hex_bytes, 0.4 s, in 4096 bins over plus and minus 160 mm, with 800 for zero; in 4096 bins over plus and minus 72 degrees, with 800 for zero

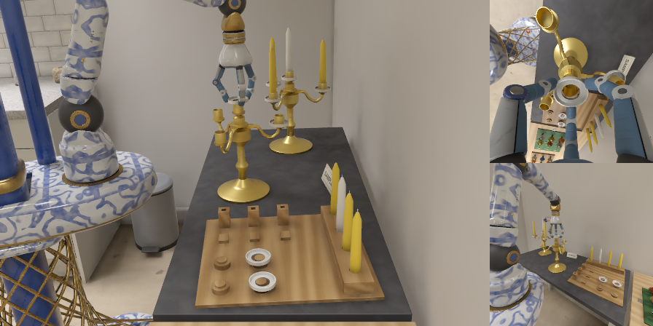R -38 364 1288, 1 100 -1, 96 -1 -28, 50, tips 0 -33 146, 27 16 146, -30 17 146. Base. Camera 653, -2 40 92, 100 6 0

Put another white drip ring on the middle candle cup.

8027F9872800800800C0E800800800800800800800800800800800800
